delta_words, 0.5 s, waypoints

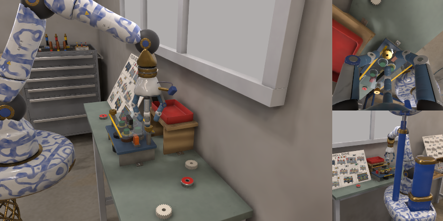R -52 347 791, 1 100 0, -86 1 -50, 42, tips 0 -29 147, 25 14 146, -25 15 146. Base. Camera 502, 1 37 93, 100 -2 0

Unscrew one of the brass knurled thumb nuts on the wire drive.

R right 1 down 33 tipaway 0 open 1t500499500i500500500m500500500 B500500500
